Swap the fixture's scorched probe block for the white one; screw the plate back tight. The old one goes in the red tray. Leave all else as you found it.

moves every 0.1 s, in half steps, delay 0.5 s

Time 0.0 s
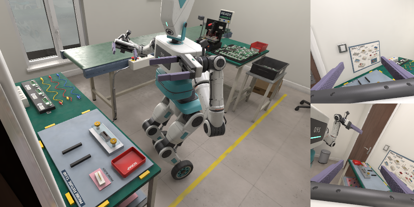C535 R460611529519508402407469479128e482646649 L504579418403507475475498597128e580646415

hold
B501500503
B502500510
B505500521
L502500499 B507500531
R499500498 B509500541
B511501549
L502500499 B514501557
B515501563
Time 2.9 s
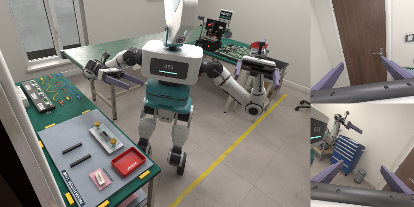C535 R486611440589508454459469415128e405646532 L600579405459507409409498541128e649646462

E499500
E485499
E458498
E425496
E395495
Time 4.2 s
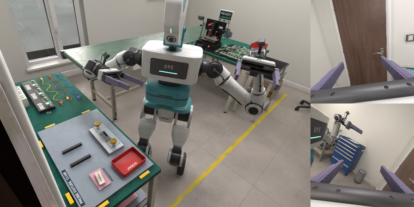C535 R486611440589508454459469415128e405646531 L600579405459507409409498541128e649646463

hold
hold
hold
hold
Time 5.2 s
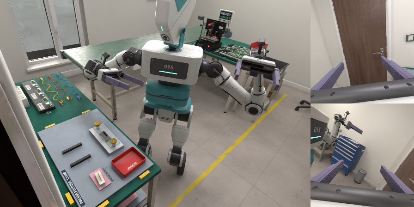C535 R486611440589509454458472414128e405646531 L600579405459507409409498541128e649646463

R490520480546516498460e494482472
R491522482547516499460e497510460
R490526480552520499475e501518449
R488530474562528498500
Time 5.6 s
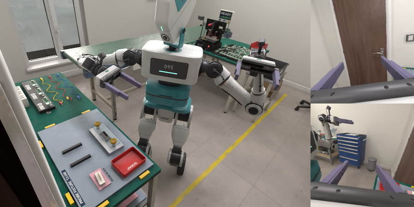C535 R484617435586527456452513413088e397626529 L600579405459507409409498541128e649646463

R485532471568536501500
R485534471570542502500
R484534472568546501500
R483534470566550500500
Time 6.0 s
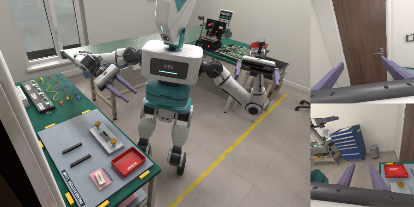C535 R481622431581541458442542430048e395619523 L600579405459507409409498541128e649646463

R483534470564552504500
R483532470560556507500
R483530470556560508500
R482532473552562509500
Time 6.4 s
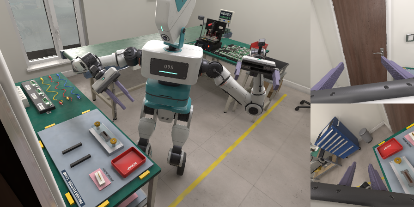C535 R478629424570562464429567478042e396622508 L600579405459507409409498541128e649646463

R482532473548564511500
R481530472545566513500
R481530472542568516500
R479530473538570517500
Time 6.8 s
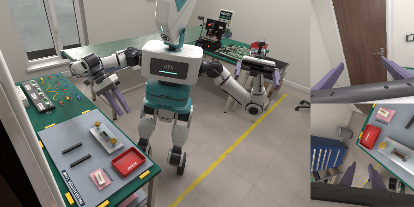C535 R474637418554579472431561539042e400620492 L600579405459507409409498540128e649646463

R481530472532572519500
R481528472529574521500e538474451
R481528472525572523500e536456455
R482526473521572524500e538454461
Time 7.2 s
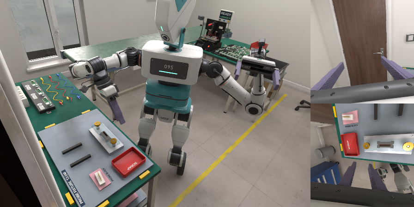C535 R470644411535592482459532585042e405616479 L600579405459507409409498540128e649646463

R484520479514560522500e533462470
R492510489506530511500e518478484
R498502497501508502500e503490498
hold
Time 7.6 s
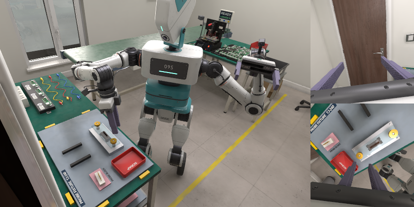C535 R466650405513599493509506599042e414611468 L600579405459507409409498540128e649646463

hold
R499510498
R499524498
R497538500
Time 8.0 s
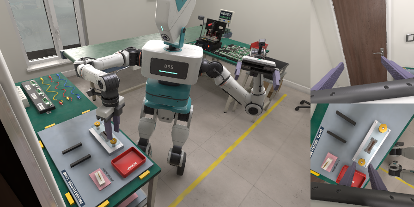C535 R463654402500600500542500591042e420603461 L600579405459507409409498541128e649646463

R499544498
R500538500
R500528500
R500514500
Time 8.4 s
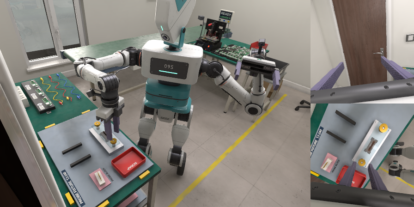C535 R463656402500600500542500591042e420603461 L600579405459507409409498541128e649646463

R500504500
hold
hold
R500500500500500500478
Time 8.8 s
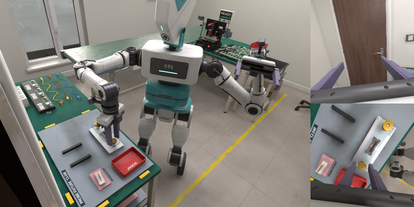C535 R463664401500600500542500591042e419607462 L600579405459507409409498541128e649646463

hold
hold
hold
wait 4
R500500500500476500490
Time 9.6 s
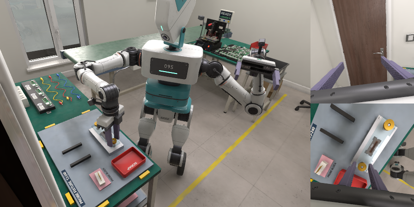C535 R463665401500600500542500591038e419608462 L600579405459507409409498541128e649646463

R500500500500430500500
R500500500500400500500
R500500500500392500500
R500500500500390500500
R500500500500390500500
R500500500500392500500
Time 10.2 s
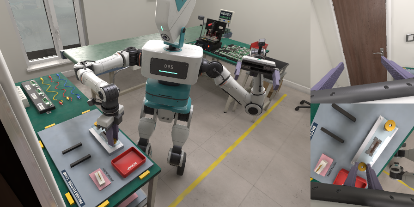C535 R463665401500600500535500594027e419608462 L600579405459507409409498541128e649646463

R500500500500392500500
R500500500500390500500
R500500500500390500500
R500500500500390500500
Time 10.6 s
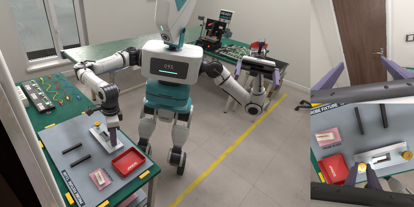C535 R463665401500600500457500590027e419608462 L600579405459507409409498541128e649646463

R500500500500390500500
R500500500500392500500
R500500500500392500500
R498500501500390500500
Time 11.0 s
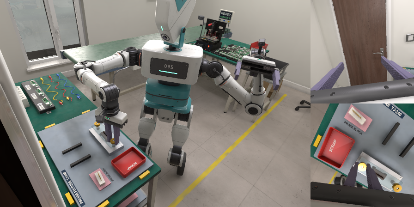C535 R463665401500600500404500529027e419608461 L600579405459507409409498541128e649646463

R498500501500390500500
R500500500500392500500
R500500500500392500500
R500500500500390500500
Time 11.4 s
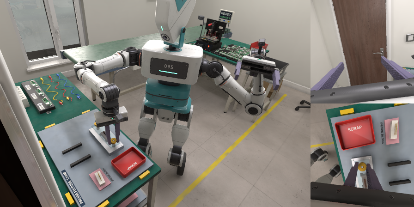C535 R463665401500600500414500448027e419608461 L600579405459507409409498541128e649646463

R500500500500390500500
R498500501500390500500
R500500500500390500500
R500500500500392500500
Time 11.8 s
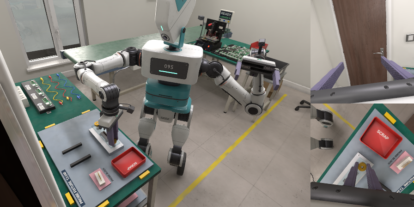C535 R463665401500600500481500402027e419608462 L600579405459507409409498541128e649646463

R500500500500392500500
R500500500500390500500
R500500500500390500500
R500500500500416500500
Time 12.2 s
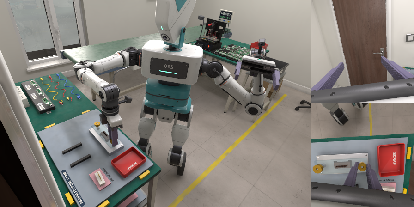C535 R463665401500600500560500420027e419608462 L600579405459507409409498541128e649646463

R500500500500460500500
hold
hold
R500500500500500500510
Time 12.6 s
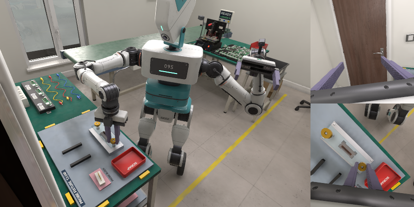C535 R463665401500600500600500491027e419608462 L600579405459507409409498541128e649646463

hold
hold
hold
R500500500500508500500
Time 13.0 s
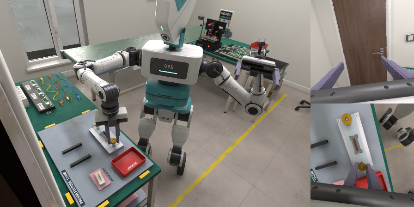C535 R463665401500600500595500530027e419607462 L600579405459507409409498541128e649646463

R500500500500546500500
R500500500500588500500e499494498
R500500500500606500500
R500500500500608500500
R500500500500610500500
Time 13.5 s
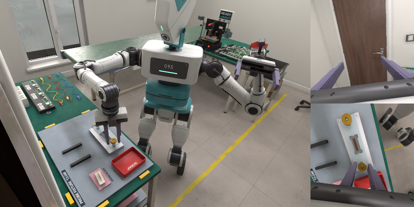C535 R463665401500600500596500529037e419607462 L600579405459507409409498541128e649646463

R500500500500610500500
R500500500500608500500
R500500500500608500500
R500500500500610500500
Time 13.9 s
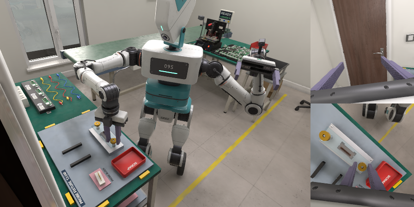C535 R463665401500600500594500465037e419607462 L600579405459507409409498541128e649646463

R500500500499610498500
R500500500499610498500
R500500500500608500500e498496501
R500500500500608500500
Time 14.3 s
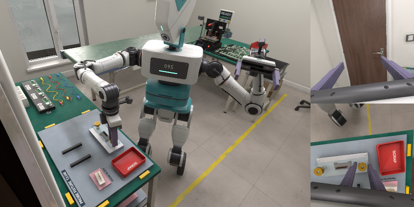C535 R463665401499600500537500407037e419607462 L600579405459507409409498541128e649646463

R500500500500610500500
R500500500500610500500
R500500500500608500500
R500500500500608500500
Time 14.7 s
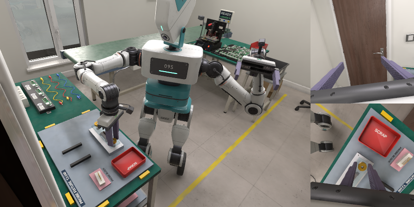C535 R463665401500600500455500411037e419608462 L600579405459507409409498541128e649646463

R500500500500610500500
R500500500500610500500
R500500500500608500500
R500500500500608500500e498496501
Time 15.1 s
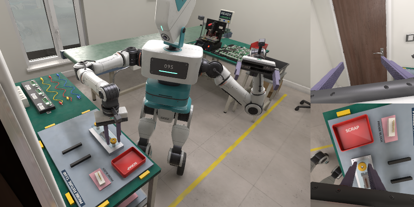C535 R463665401500600500404500474037e419607462 L600579405459507409409498541128e649646463

R500500500500610500500
R500500500500610500500
R500500500500610500500
R500500500500608500500
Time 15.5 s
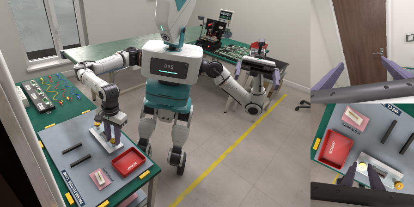C535 R463665401500600500416500554037e419608462 L600579405459507409409498541128e649646463

R500500500500600500500
R500500500500564500500
hold
hold
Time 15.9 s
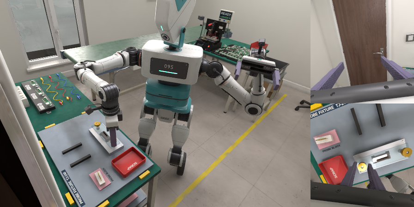C535 R463665401500600500484500599037e419608462 L600579405459507409409498541128e649646463

hold
R500500500500500500483
hold
hold
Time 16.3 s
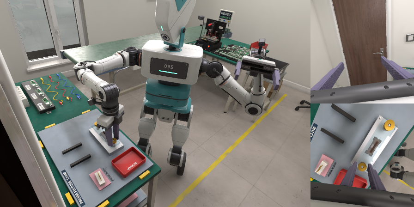C535 R463665401500600500542500591037e419608462 L600579405459507409409498541128e649646463

hold
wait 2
R500500500500474500500
R500500500500430500490
R500500500500402500500
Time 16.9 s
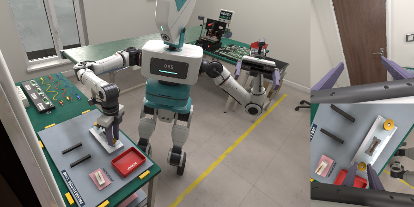C535 R463665401500600500542500591027e419608462 L600579405459507409409498541128e649646463

R500500500500392500500
R500500500500390500500
R500500500500390500500
R500500500500392500500
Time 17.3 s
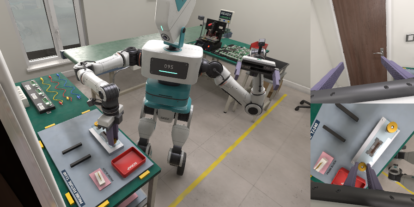C535 R463665401500600500527500596027e419608462 L600579405459507409409498541128e649646463

R500500500500392500500
R500500500500390500500
R500500500500390500500
R500500500500390500500
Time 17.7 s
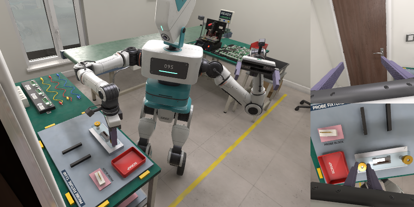C535 R463665401500600500448500586027e419608462 L600579405459507409409498541128e649646463

R500500500500390500500
R500500500500392500500
R500500500500392500500
R500500500500390500500e497492502
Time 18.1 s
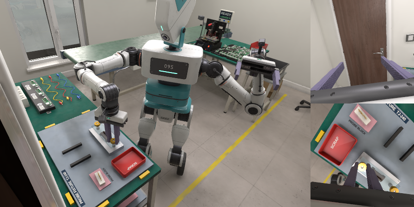C535 R463665401500600500402500519027e419608462 L600579405459507409409498541128e649646463

R500500500500390500500
R500500500500390500500
R500500500500390500500
R500500500500390500500
